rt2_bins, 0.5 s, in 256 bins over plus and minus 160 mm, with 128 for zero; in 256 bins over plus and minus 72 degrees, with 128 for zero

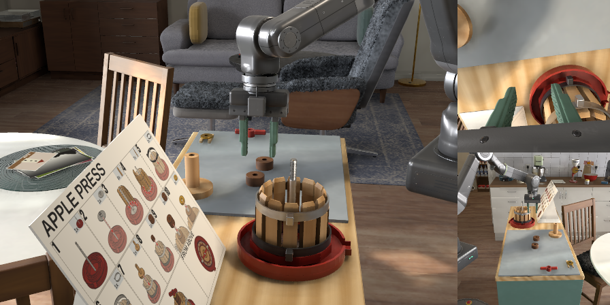R 334 535 154, -5 9 -100, -90 -43 1, 46. Base. Camera -258 1418 561, 56 -74 -36, -80 -60 -1

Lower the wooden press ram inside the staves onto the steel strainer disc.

0 219 124 129 121 126 125 149 128 128 128
